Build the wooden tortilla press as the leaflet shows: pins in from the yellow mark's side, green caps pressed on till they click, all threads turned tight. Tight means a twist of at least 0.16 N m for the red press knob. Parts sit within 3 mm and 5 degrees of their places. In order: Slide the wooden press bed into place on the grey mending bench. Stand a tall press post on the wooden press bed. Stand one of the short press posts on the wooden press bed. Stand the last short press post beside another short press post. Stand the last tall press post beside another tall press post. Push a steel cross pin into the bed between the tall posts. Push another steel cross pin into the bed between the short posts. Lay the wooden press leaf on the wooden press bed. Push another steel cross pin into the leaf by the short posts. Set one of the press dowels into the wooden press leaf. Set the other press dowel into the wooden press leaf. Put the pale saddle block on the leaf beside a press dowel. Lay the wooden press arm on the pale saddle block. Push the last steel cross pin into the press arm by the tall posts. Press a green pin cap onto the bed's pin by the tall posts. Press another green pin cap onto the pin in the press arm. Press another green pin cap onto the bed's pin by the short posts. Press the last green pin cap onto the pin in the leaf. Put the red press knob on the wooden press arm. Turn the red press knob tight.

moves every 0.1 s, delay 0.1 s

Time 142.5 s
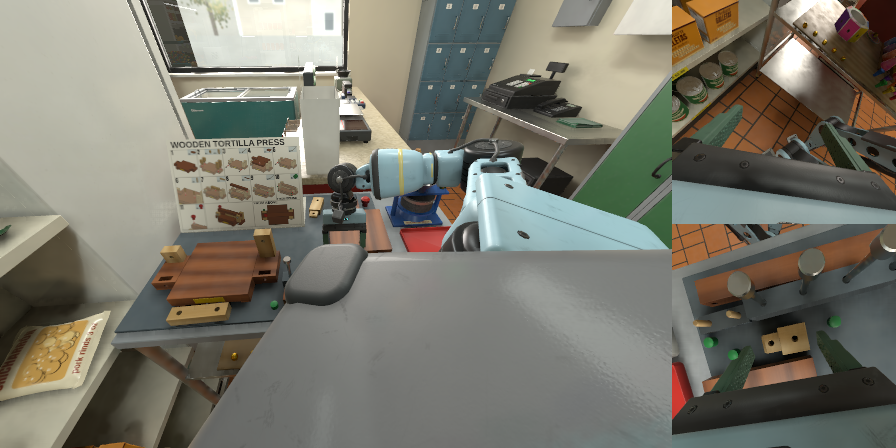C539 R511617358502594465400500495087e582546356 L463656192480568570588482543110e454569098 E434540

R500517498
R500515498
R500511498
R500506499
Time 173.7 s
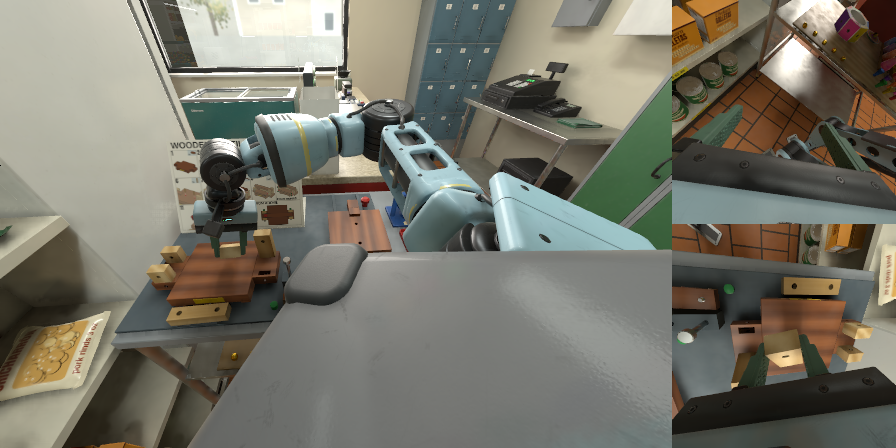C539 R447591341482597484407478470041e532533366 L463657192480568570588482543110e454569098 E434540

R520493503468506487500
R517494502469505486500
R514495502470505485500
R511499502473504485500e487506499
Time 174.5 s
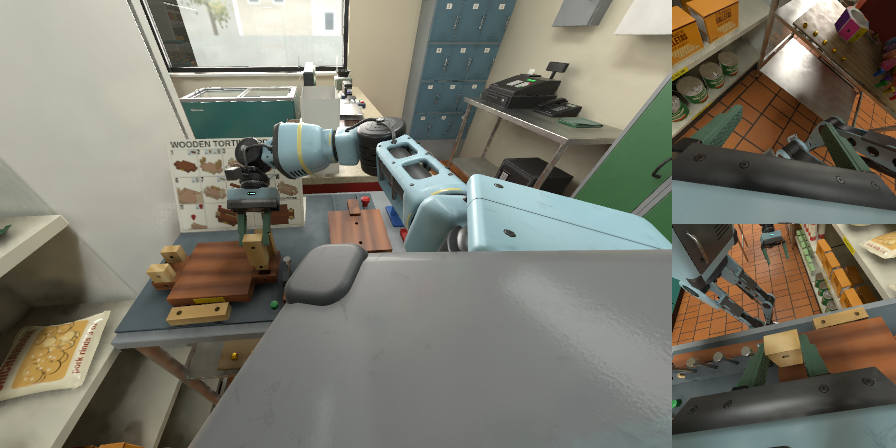C539 R458590344506565424400500493041e528540366 L463656192480568570588482543110e454569098 E434540

hold
R500500500500500500500
hold
hold
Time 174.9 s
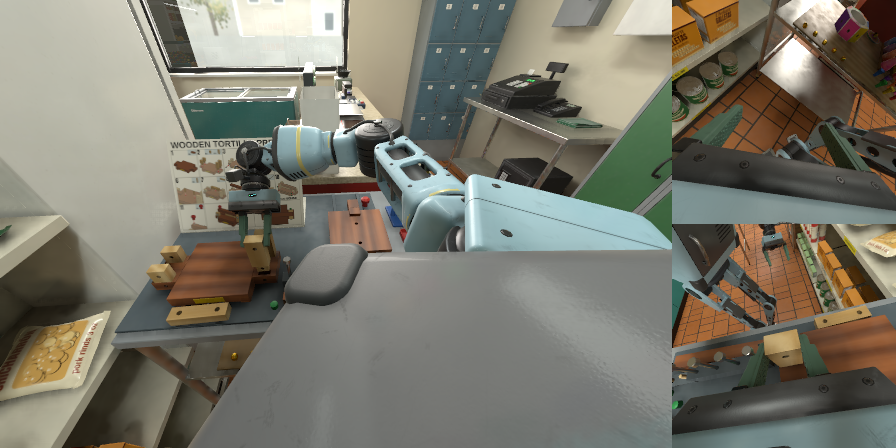C539 R458591344506564424400501493041e528540366 L463657192480568570588482543110e454569098 E434540

hold
R500501499
hold
R500502499
R501503499
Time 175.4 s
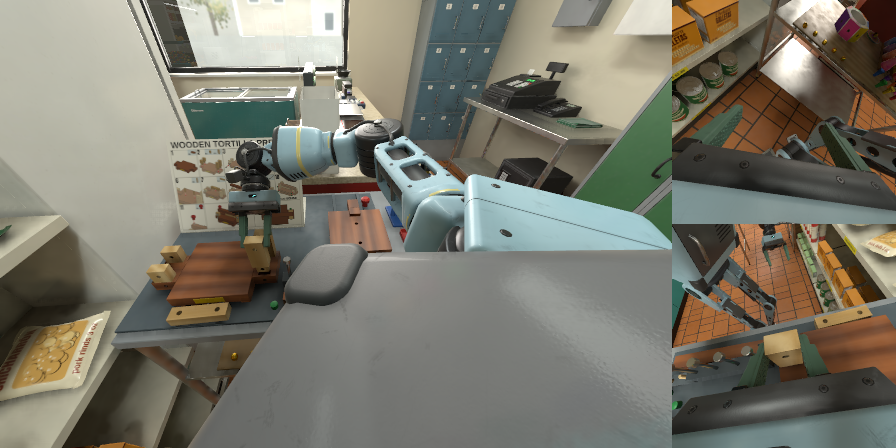C539 R458591343506564424400501493041e528540366 L463657192480568570588482543110e454569098 E434540

R501506499
R500509500
R500511500
R500512500500499500500
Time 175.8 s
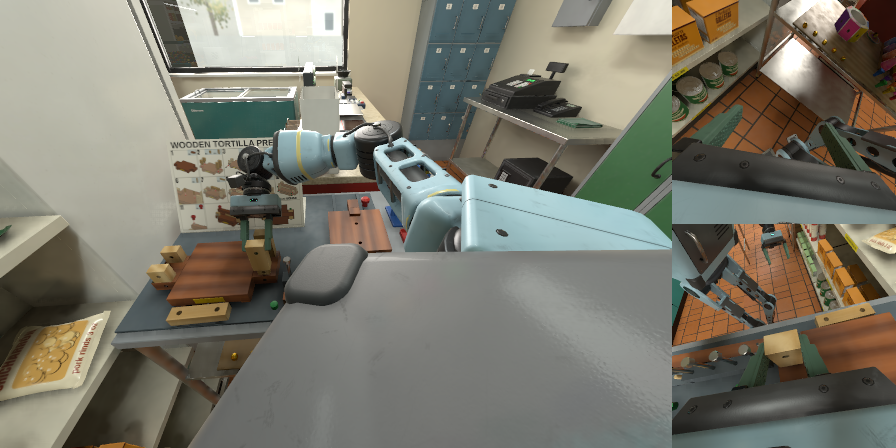C539 R458595343506564424400501493041e528542366 L463657192480568570588482543110e454569098 E434540

R500512500
R500511500
R500509500
R500505500
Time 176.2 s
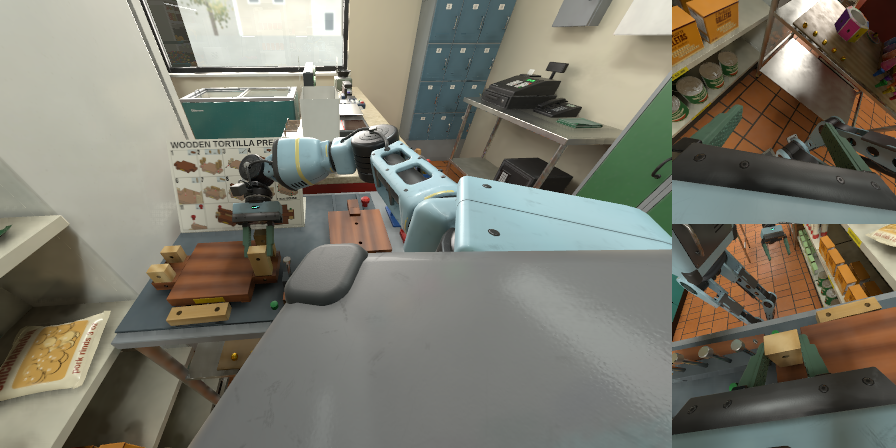C539 R458600343507564424400501492041e526544366 L463657192480568570588482543110e454569098 E434540

R499503500
hold
hold
R500503500500500500512
hold
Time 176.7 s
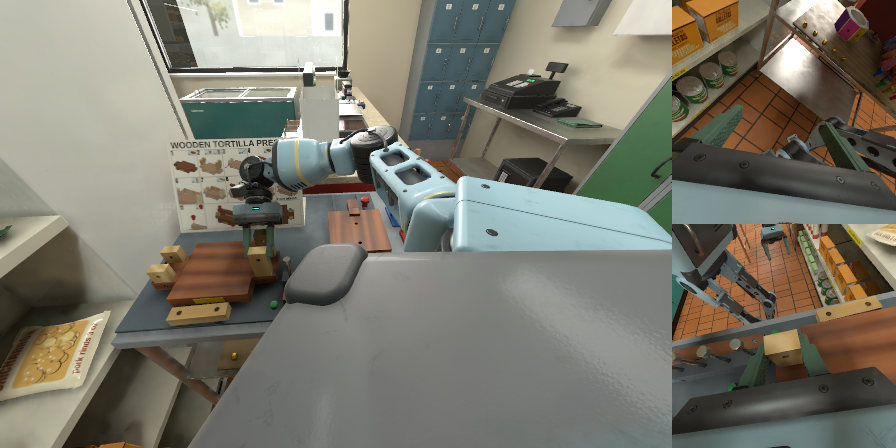C539 R458600343507564424400501492051e526544366 L463657192480568570588482543110e454569098 E434540

hold
hold
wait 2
R500495500
R500489500
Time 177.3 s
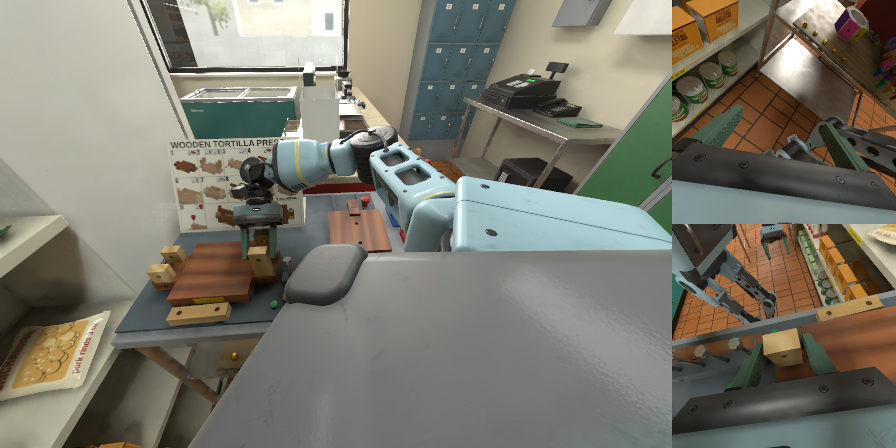C539 R458600343507564424400501492053e526544366 L463656192480568570588482543110e454569098 E434540

R500481500
R501475499
R506472494
R513471488e520487502
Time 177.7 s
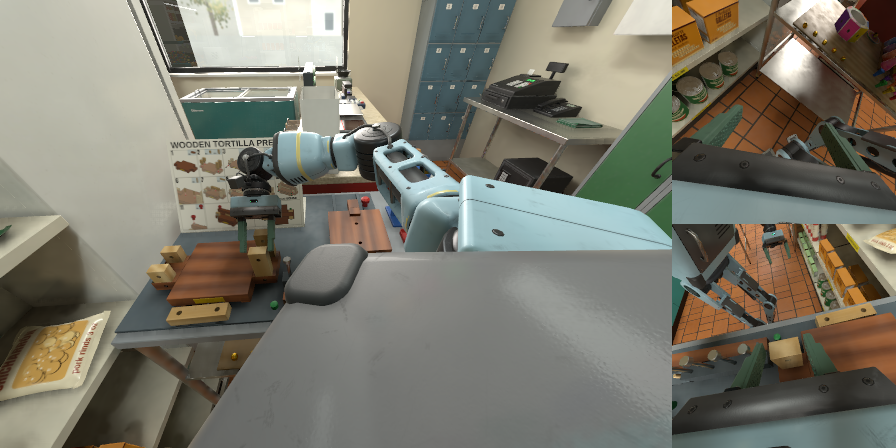C539 R458591342507564424400500492053e530541366 L463657192480568570588482543110e454569098 E434540

R522471481
R528473477
R525479480
R517487486
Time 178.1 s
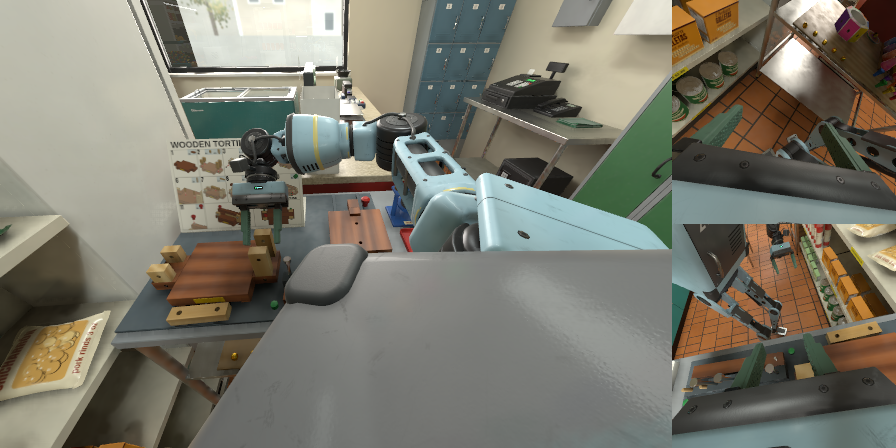C539 R468579334506564424400500492053e542537367 L463656192480568570588482543110e454569098 E434540

R508494493
R502498498
hold
hold
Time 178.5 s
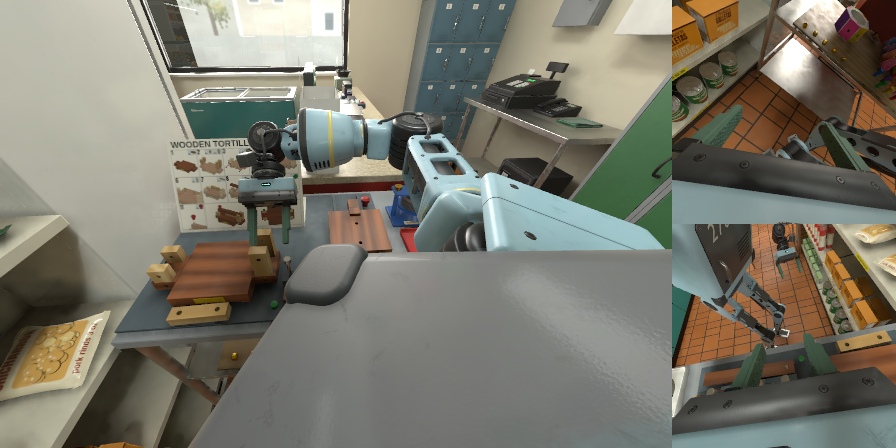C539 R471576331506564424400500492053e545537367 L463656192480568570588482543110e454569098 E434540

R500499500 L500499500
R500493500e500503500 L499494501500500501500e505495498
R500483500500500501500e501503499 L497485501501500501500e511487496
R500476501501500502500e501499497 L497478501501500501500e513480495
R500474501e500496496 L498475501e513477495
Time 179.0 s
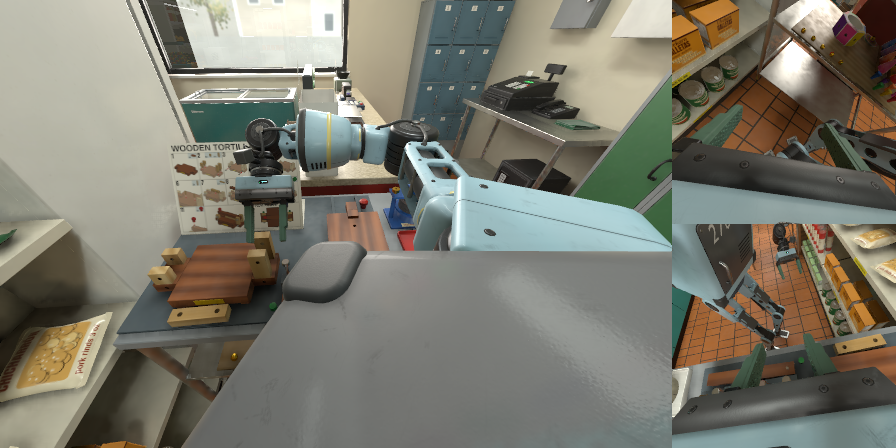C539 R468575333506565424400499492053e542544368 L459656193479567571589483543110e454570098 E434540

R500474500e498494495 L499474501e513477495
R500480500e497496494 L502479499e513480496
R500489500499500499500e496499493 L503488498e514486497
R500500500499500498500e495508494 L504497498499500498500e511494498
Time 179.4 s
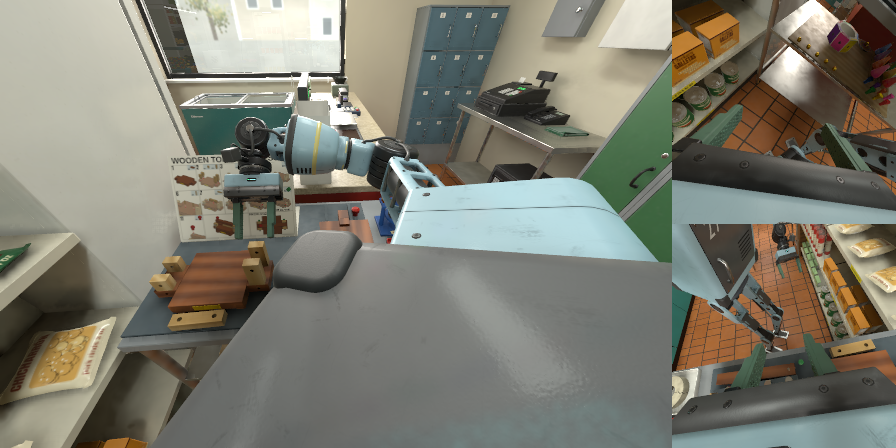C539 R460578336506564424400499492053e533554369 L452658197479567571589483543110e452573099 E434540

Re496511497
L502501500
R500497500
R500498500
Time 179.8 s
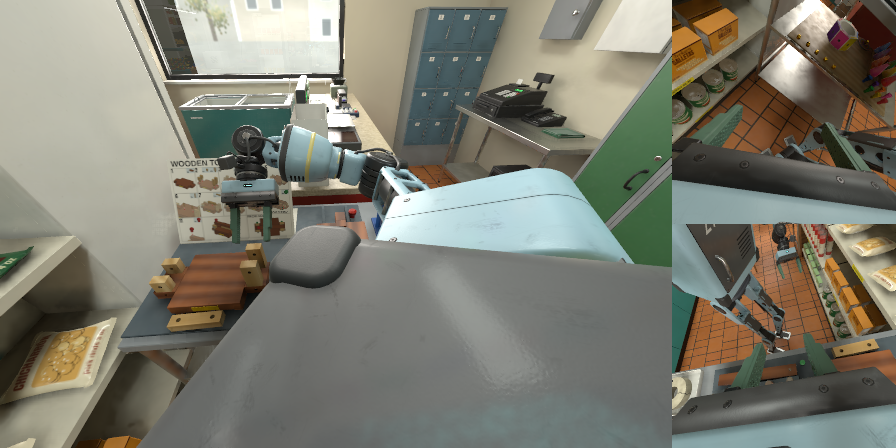C539 R460580336507564423400501492053e532557368 L452660197480568570588481543110e453574099 E434540

E502500
E517501
E546502
E577503
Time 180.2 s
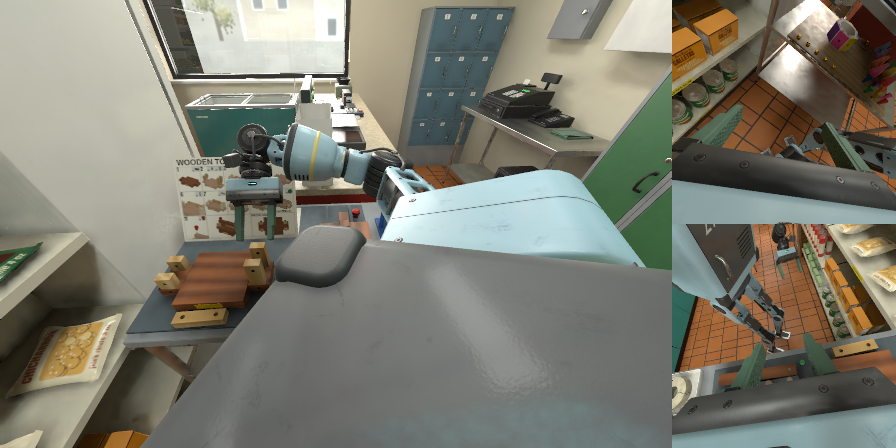C539 R467580339501564423400500499053e541557366 L450660201485568571591481537110e444573103 E438540

E599504
E601504
E582503
E550502
